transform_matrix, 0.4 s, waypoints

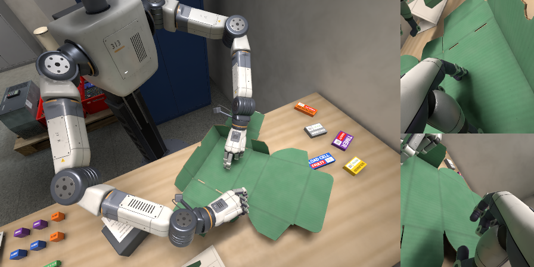R 675 -205 76, 44 31 -85, 24 87 44, 26, tips 16 18 106, 16 76 107, 6 44 74, -10 40 66, -21 39 60. L 547 -11 15, 4 -3 -100, -18 98 -4, 96, tips 15 13 123, 24 -105 125, 7 -106 125, -10 -40 66, -21 -39 60. Base. Camera 716 -387 726, -39 46 -79, 84 53 -11
right matrix: -0.868 0.235 0.437 0.675 0.390 0.868 0.307 -0.205 -0.307 0.437 -0.845 0.076; gripper: 0.026; thumb: 0.016 0.018 0.106; index: 0.016 0.076 0.107; middle: 0.006 0.044 0.074; ring: -0.010 0.040 0.066; little: -0.021 0.039 0.060
left matrix: -0.983 -0.178 0.037 0.547 -0.179 0.983 -0.033 -0.011 -0.031 -0.039 -0.999 0.015; gripper: 0.096; thumb: 0.015 0.013 0.123; index: 0.024 -0.105 0.125; middle: 0.007 -0.106 0.125; ring: -0.010 -0.040 0.066; little: -0.021 -0.039 0.060
base: 0.000 0.000 0.000

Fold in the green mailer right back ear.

right matrix: -0.764 0.330 0.554 0.694 0.509 0.836 0.204 -0.222 -0.396 0.438 -0.807 0.010; middle: 0.006 0.043 0.075
left matrix: -0.984 -0.178 0.020 0.545 -0.178 0.984 -0.007 -0.010 -0.018 -0.011 -1.000 -0.001; thumb: 0.017 0.007 0.125; middle: 0.005 -0.113 0.125; ring: -0.010 -0.041 0.066; little: -0.021 -0.039 0.059
